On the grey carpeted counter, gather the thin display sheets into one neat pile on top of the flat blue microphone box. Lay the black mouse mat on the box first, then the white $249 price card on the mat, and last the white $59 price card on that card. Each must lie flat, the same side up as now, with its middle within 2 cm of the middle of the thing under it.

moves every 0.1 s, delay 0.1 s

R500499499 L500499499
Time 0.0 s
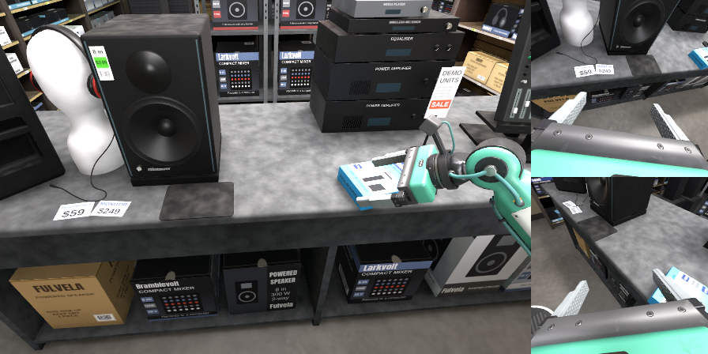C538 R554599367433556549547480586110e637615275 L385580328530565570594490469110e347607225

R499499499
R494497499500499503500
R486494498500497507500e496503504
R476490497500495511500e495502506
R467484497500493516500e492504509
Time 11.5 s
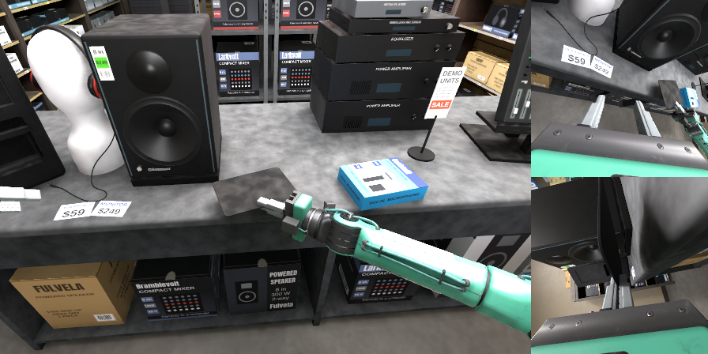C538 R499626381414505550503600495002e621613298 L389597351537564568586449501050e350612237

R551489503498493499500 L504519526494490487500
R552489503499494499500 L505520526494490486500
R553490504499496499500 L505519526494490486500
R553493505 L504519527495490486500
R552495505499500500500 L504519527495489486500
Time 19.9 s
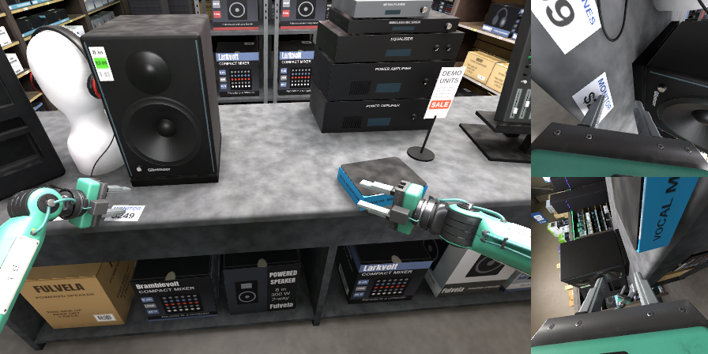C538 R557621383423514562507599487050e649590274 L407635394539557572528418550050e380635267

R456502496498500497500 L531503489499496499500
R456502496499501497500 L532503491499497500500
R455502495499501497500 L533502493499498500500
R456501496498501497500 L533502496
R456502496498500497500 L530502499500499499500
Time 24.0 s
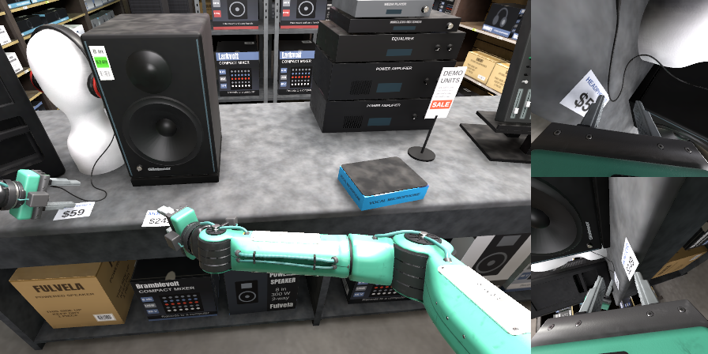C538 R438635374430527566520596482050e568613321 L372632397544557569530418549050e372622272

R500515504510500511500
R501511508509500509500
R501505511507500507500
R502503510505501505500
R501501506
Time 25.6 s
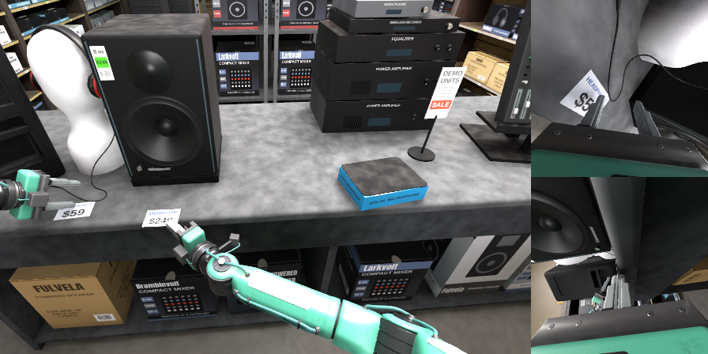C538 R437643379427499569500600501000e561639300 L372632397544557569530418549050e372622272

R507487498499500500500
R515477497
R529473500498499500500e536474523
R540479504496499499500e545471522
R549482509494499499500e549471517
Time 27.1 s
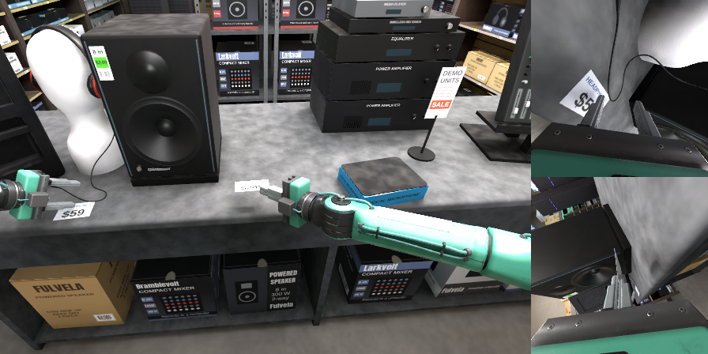C538 R501622390425519564503597475000e619598308 L372632397544557569530418549050e372622272

R554488511494499499500
R554489511494499500500
R554489511494499500500
R554491511494499499500
R554493511495499499500
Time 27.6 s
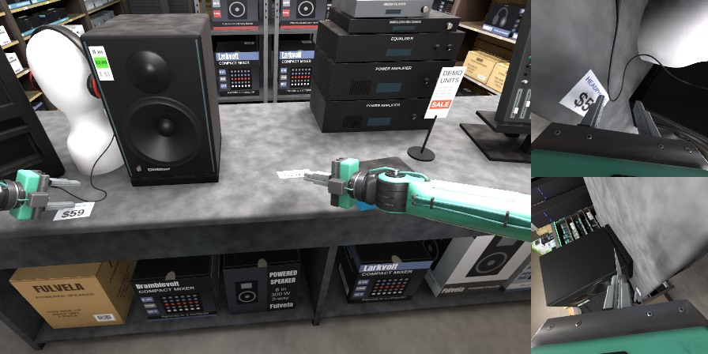C538 R529616397425527560504593464000e634577302 L372632397544557569530418549050e371622272

R554495511496499499500
R554498511496499499500
R554499511496499499500
R555501511496499499500
R554501511497500500500
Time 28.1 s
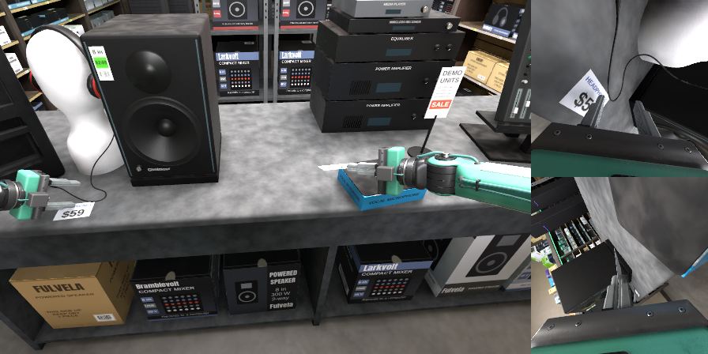C538 R558615403424532556506590457000e641565295 L372632397544557569530418549050e371622272

R554501512497500500500
R553502511497500500500
R549501510497500499500
R538501507498500499500
R526500505
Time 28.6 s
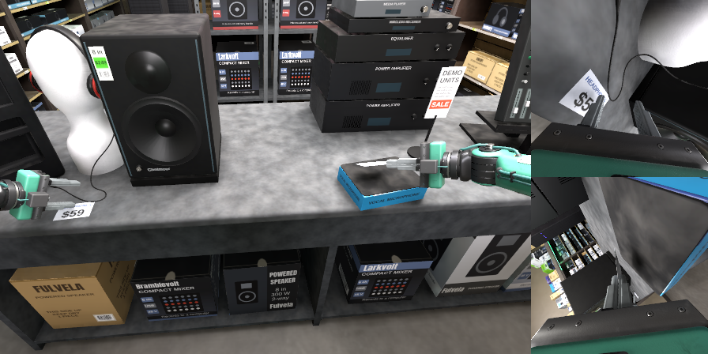C538 R586616409424536554507587452000e643564292 L372632397544557569530418549050e371622272

R513500502499500500500
hold
hold
hold
R500499499
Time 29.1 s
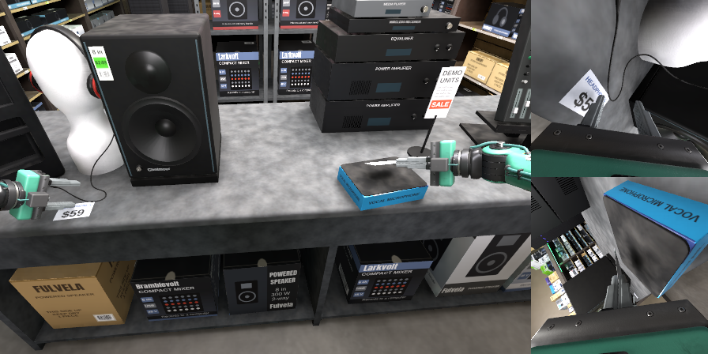C538 R590617410424536554507587451000e642564293 L372632397544557569530418549050e371622272

hold
hold
R499499499
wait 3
R499505500
R499510500
R499513500 L500499499
R499511500
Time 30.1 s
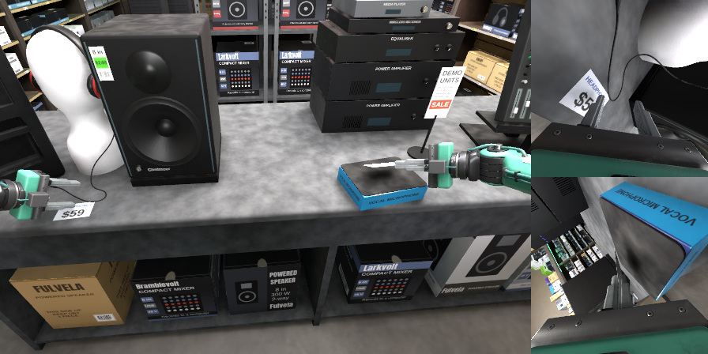C538 R590619410424536554507587451000e642566293 L372632397544557569530418549050e371622272

R499506499
R500502499
hold
hold
R500499499500500500526
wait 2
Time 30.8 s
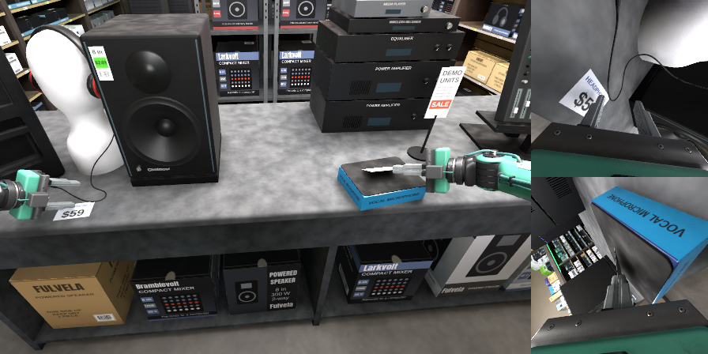C538 R590623410424536554507587451000e641568294 L372632397544557569530418549050e371622272

hold
hold
hold
hold
hold
R503497492
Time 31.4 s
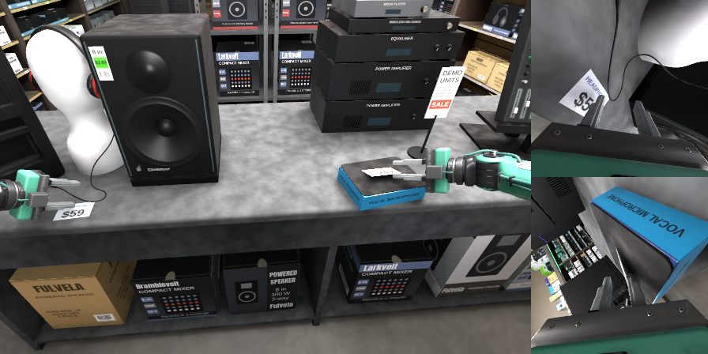C538 R590623410424536554507587451026e641568294 L372632397544557569530418549050e371622272

R507496486
R509493482
R508491483
R507489485
R505488489
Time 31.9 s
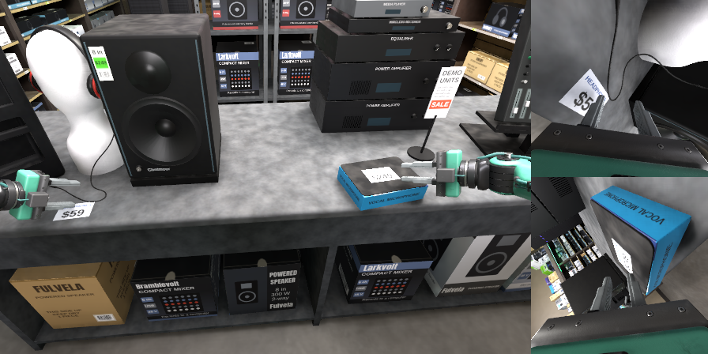C538 R594620403424536554506587451026e645566288 L372632397544557569530418549050e371622272

R502492493
hold
hold
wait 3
R499498499
hold
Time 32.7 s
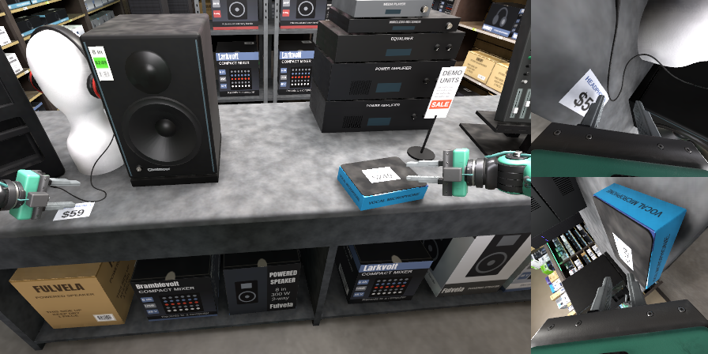C538 R594617401424536554507587451026e647565285 L372632397544557569530418549050e371622272

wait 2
R490497490501497499524 L500504499
R480496480501494499500 L500508498
R474496475502493499500 L500509498
R473496475502493499500e503495495 L501507499e502501503
R471497476501493498500 L506504499e506505502
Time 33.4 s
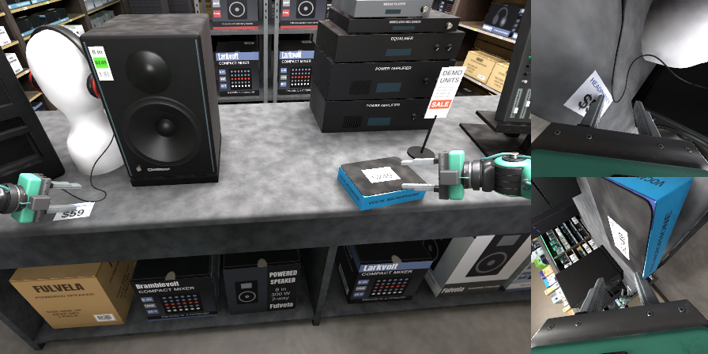C538 R588617395421536549511587452050e649564282 L372635397544557569530418549050e372623271

R469497478501494498500 L512502497500501500500
R468499480501495499500 L522502496
R468499482502495499500 L530502495500502500500
R467500485502497498500 L534502494500502500500
R466501488502498498500 L534502494499502500500
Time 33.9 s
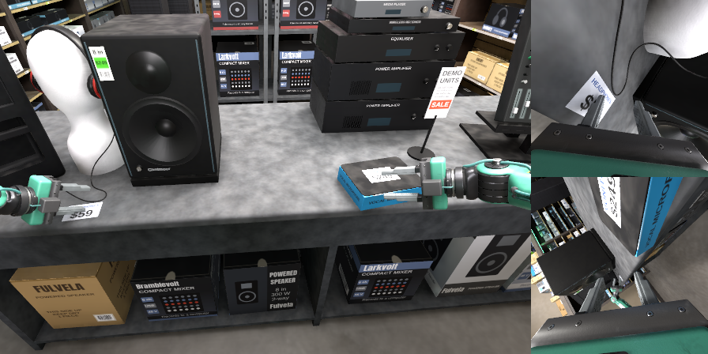C538 R571616385417537542518588456050e650562281 L379635396545557569531418548050e373626270

R465502491 L535502494499502499500
R465502494501500499500 L536502495500502499500
R464502496502501498500 L535502494500502499500e511510499
R464502497502501498500 L535502494499503499500e512510500
R464503497502502499500 L535502494
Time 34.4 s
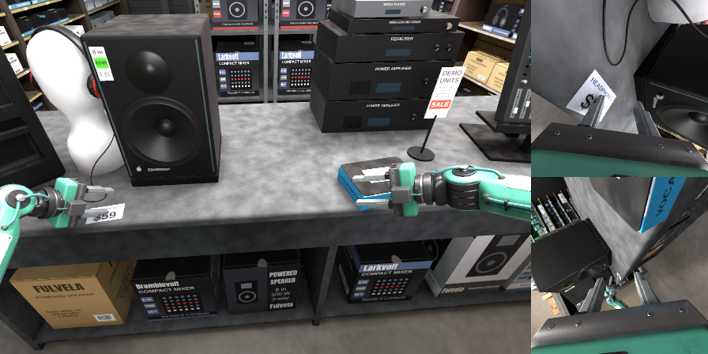C538 R553617381418539542521589459050e647562286 L397635393546557568532418547050e377631267

R465503497502502499500 L536502494500502500500
R465502497502502499500 L535502494500502500500
R464502497502501498500 L535502494499502499500
R464503497501501498500 L536502494499502499500
R465503497501502499500 L536502495500502500500
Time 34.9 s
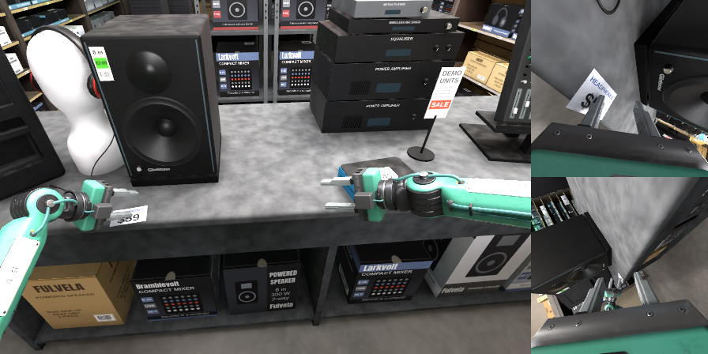C538 R534619380420540545522589461050e640561295 L414635390549557566534418546050e381635267

R465503497502502499500 L535502496500502500500
R465503496502502498500 L535502498
R465502496502501498500 L532502500
R465502497502501499500 L526501501e516506508
R465503497502502499500 L516497500
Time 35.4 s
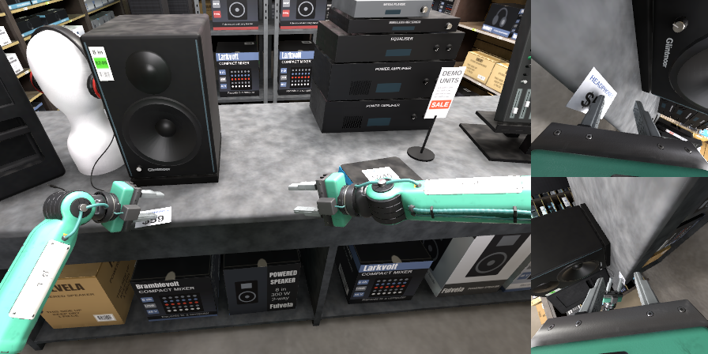C538 R515621378423541549524590463050e630560307 L431635389550557565535418545050e387638268

R464503497502502498500 L505492500
R464502497 L491487495
R464502496501501499500 L479483489
R465503496502502498500 L470481482
R465502496502502498500 L464478478
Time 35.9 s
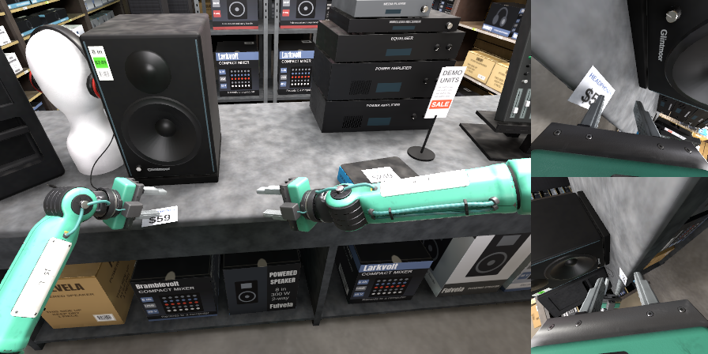C538 R496623377425541552525590465050e615559318 L431631387550557565535418546050e386638268

R465502497502502499500 L462479474
R465503497502502499500 L462481472
R466503496502501498500 L463482470
R466502496502501498500 L463483470e479492475
R466503497502502499500 L463484469e481492475
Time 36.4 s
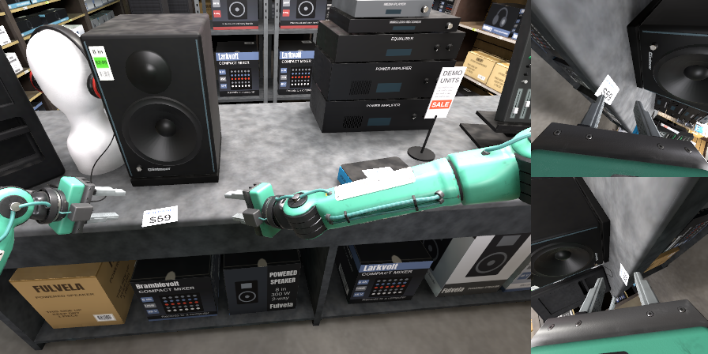C538 R478625376428542555527591468050e598559327 L411621374550557565535418545050e372633257

R465503496501502499500 L464484470
R465503497501502499500 L466484471
R466502497502501498500 L469484473
R466503496502501498500 L476488479
R466502497502502499500 L484491486
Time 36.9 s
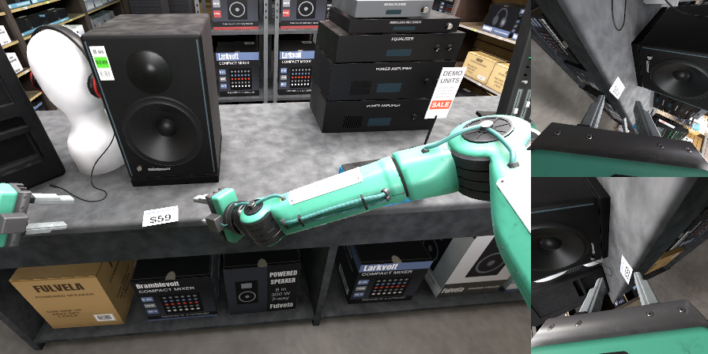C538 R459627375431542559529591469050e579560332 L392613359550557565535418545050e363628242

R466503497502502499500e461501503 L493495493
R468502497502502499500
R472501497 L501499499
R478501497501501499500
R489500498
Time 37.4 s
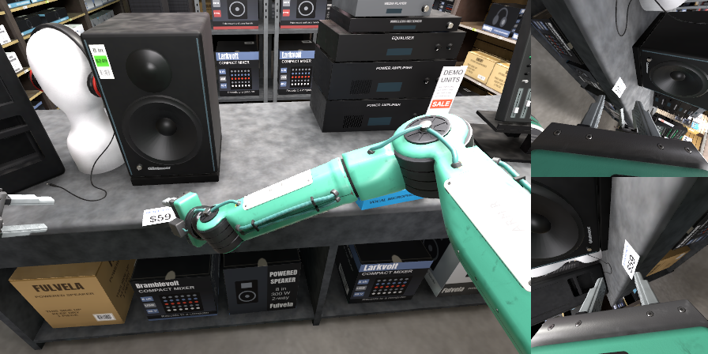C538 R442628374433542562530591471050e560561334 L388610355550557565535418545050e361626239

R497499498
hold
hold
hold
hold
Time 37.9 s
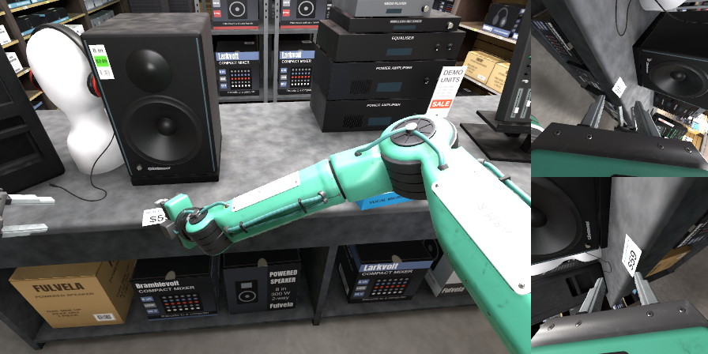C538 R438629374434542562531591472050e557561334 L388610355550557565535418545050e360626240

hold
R502499500
L501499499
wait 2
R496500509500500500511
R490501520
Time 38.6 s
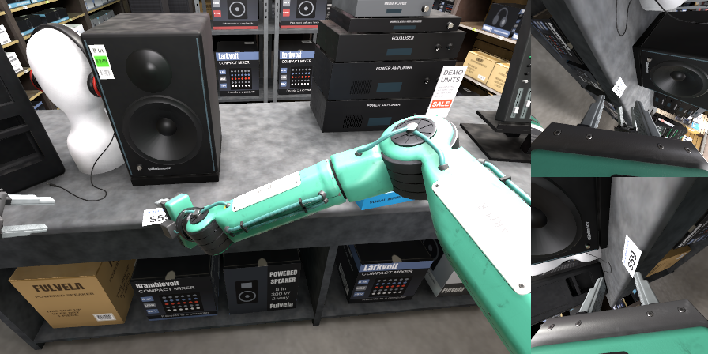C538 R439629374434542562531591472050e557561334 L388611355550557565535418545050e360626240

R486501526
R486501527e479503498
R488502525
R491503520
R495506511
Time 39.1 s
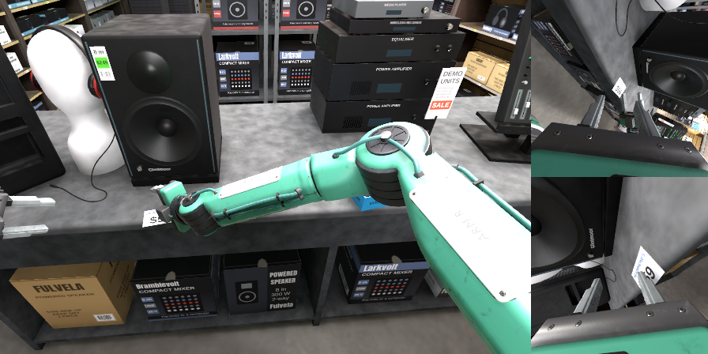C538 R431631388434542562531591471061e549563333 L388611355550557565535418545050e361626239

R499507505
R501507500
R501506499
R501503498500501500500
R502502496500503500500
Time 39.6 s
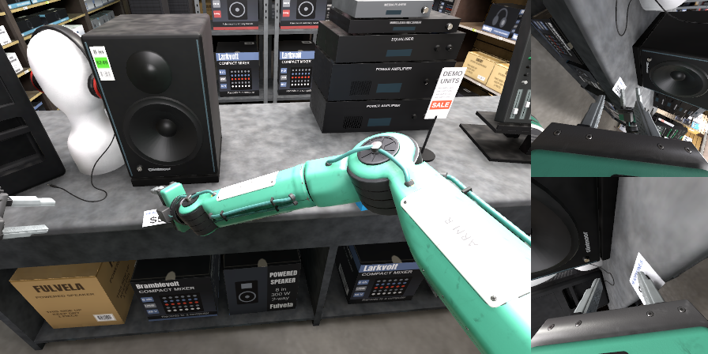C538 R430634390434542562531591472060e546568333 L388611355550557565535418545050e361626239

R503502494500507500500
R504502492500509500500
R504502491499509500500
R504502492499507500500
R503502495499504500500e492498499
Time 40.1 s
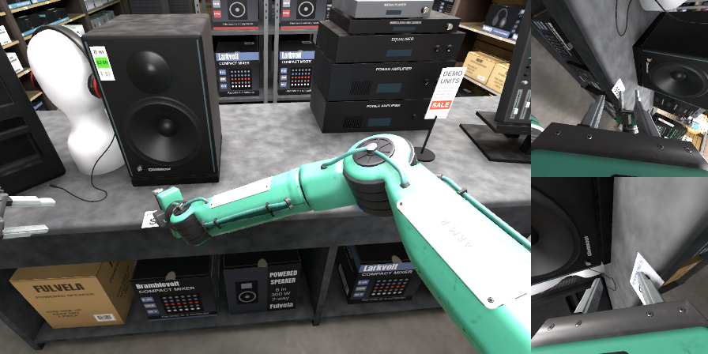C538 R432634388443541571527591469060e544568333 L388611355550557565535418545050e361626239

Re495496499
R502502497
R502502497499500499500
hold
hold
R501497498499500499490
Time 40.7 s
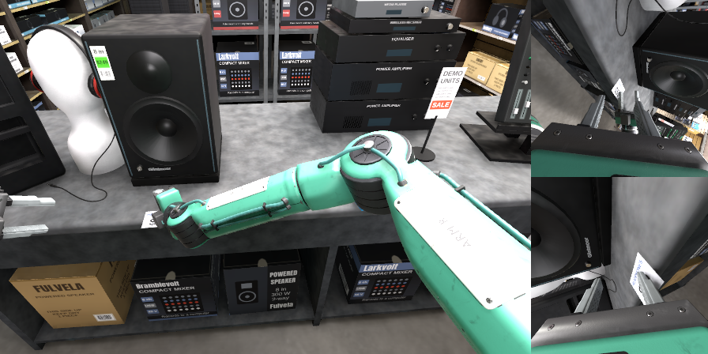C538 R432634388444541572526591468060e543567332 L388611355550557565535418545050e361626239

R501493498499500500500
R504491488503499502500
R507496475506497505500
R509501467508495508500
R509504468510495510500
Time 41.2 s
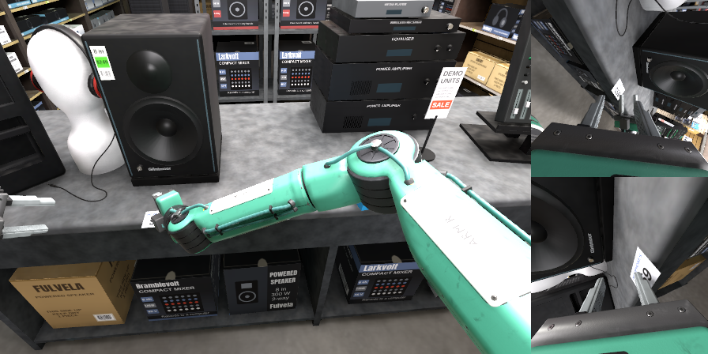C538 R433632383442537572524593472050e547568333 L388611355550557565535418545050e361626239

R508515478512495511500e518544496
R506523491513494512500e513550492
R505523501511494511500e508545491
R504516507509496508500
R502508510507497506500
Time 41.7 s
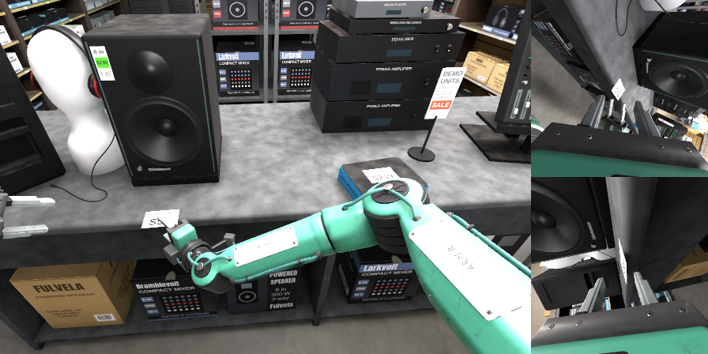C538 R436641374430511571507599492050e556589331 L388611355550557565535418545050e361626239

R501503511506497505500
R501501507
hold
hold
R501499499500500500460
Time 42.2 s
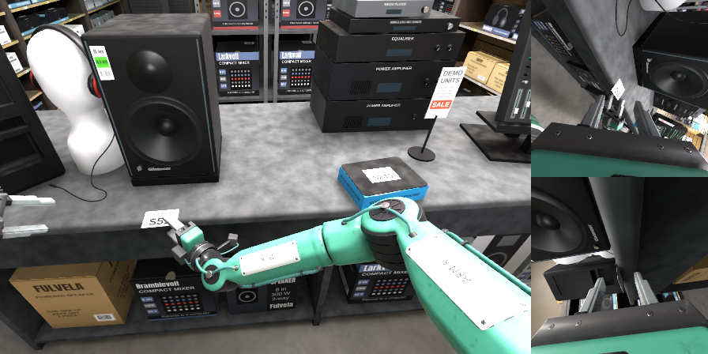C538 R437643378427500568501600501050e556596329 L388611355550557565535418545050e361626239

R501499500500500500460
R501499500500500500460
R501498499500500500479
hold
hold
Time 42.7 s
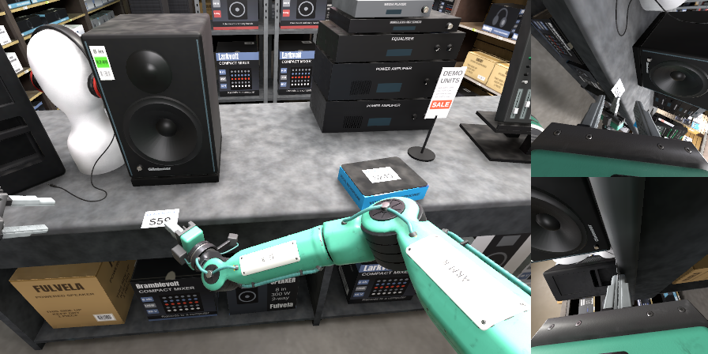C538 R437643379427500568501600500000e556596329 L388611355550557565535418545050e361626239

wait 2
R507487498
R515476497499500500500
R529474500498500500500e529478507
R540479504496500500500e538477505
R548483509495500500500e545477502
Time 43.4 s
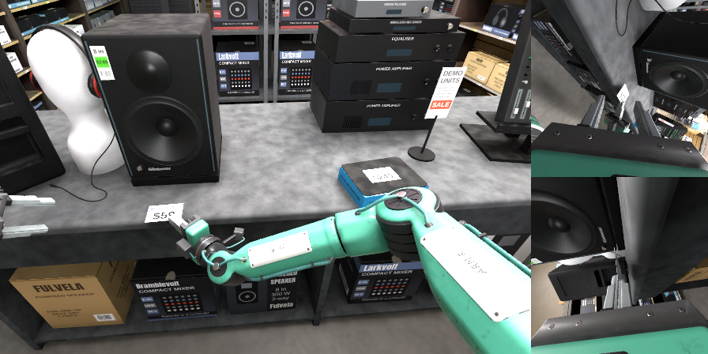C538 R443636378427501569501600499000e564590331 L388611355550557565535418545050e361626239

R552486511494499499500e548478499
R554487511494499499500e548478496
R554487511493500500500e549480492
R553486512493500499500e547482489
R553487512494500499500e547482486
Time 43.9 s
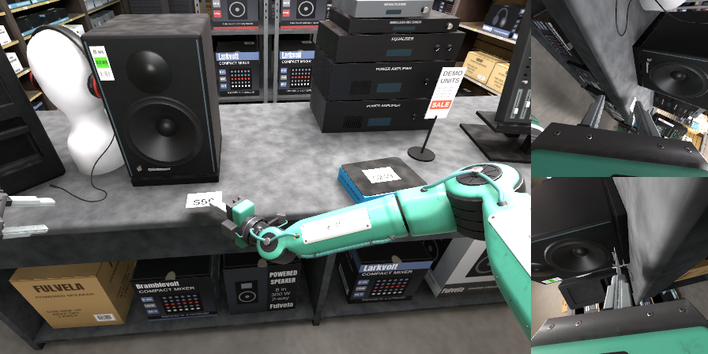C538 R469629384427510568502599487000e589578329 L388611355550557565535418545050e360626239

R553487512494499499500e544483484
R554487511494499499500e543487481
R554487511494500499500e543488478
R554488511493500499500e539492477
R554487512493500500500e539495474
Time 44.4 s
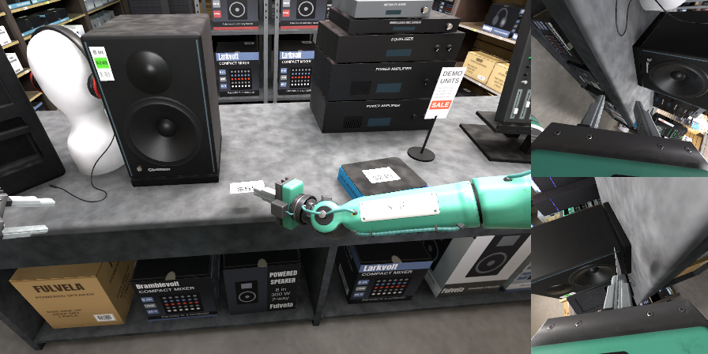C538 R497623390427519566504597476000e613569320 L388611355550557565535418545050e360626239

R554487511494500500500e536501473
R554488511494500499500
R554490511494499499500
R554491512495499499500
R556494511495500499500
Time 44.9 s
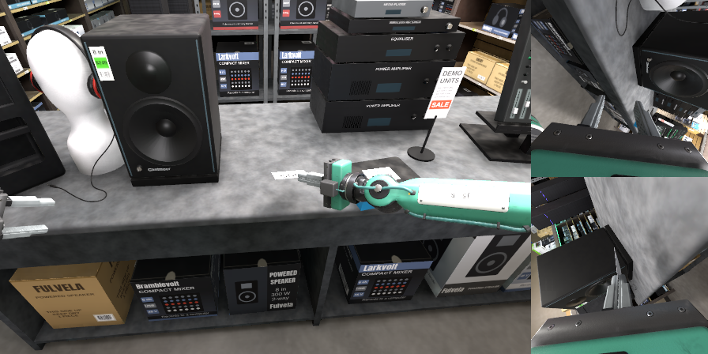C538 R525617396427528562505593465000e633570304 L388611355550557565535418545050e360626239

R555495511495500499500
R555497511496500500500
R554499511497500500500
R554500511497500500500
R554500511497500500500
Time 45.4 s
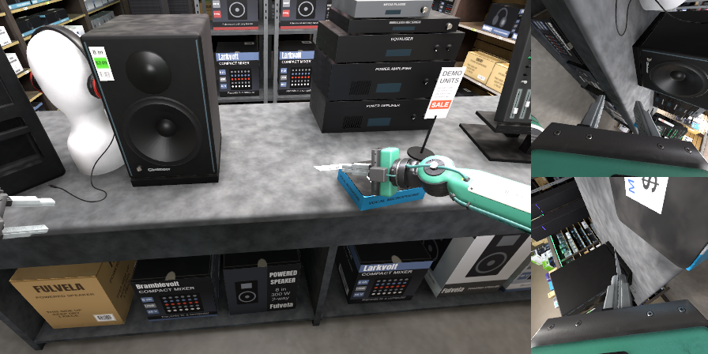C538 R555615402427534559506590457000e642582291 L388611355550557565535418545050e360626239

R554501510497500499500
R553502510497500499500
R549501510
R539501508498500500500
R527500505
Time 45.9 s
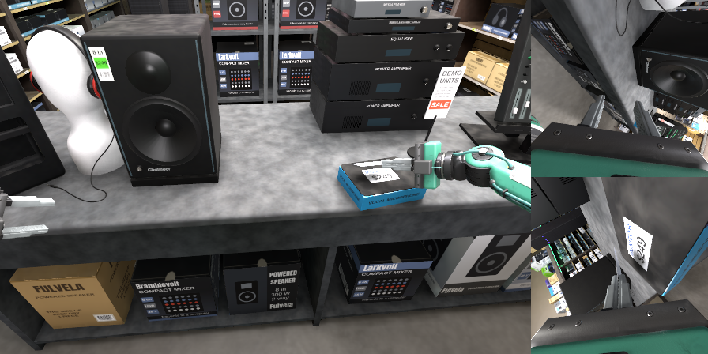C538 R583616408427537557507588452000e644583286 L387611355550557565535418545050e360626239

R513499502
hold
hold
hold
hold
hold
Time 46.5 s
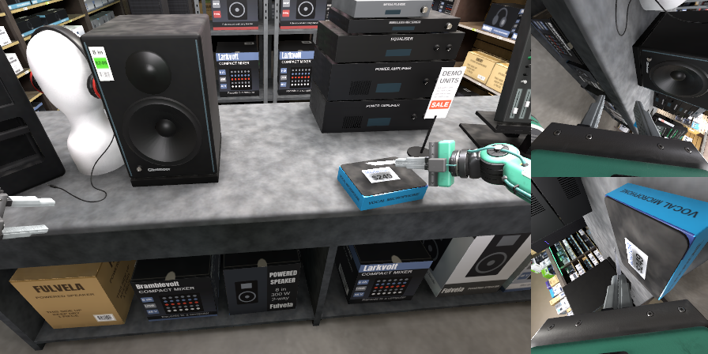C538 R590616410427538557507587451000e644584287 L387611355550557565535418545050e360626239

R499499499
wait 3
R499504499
R499510500
R499513500
R499511500
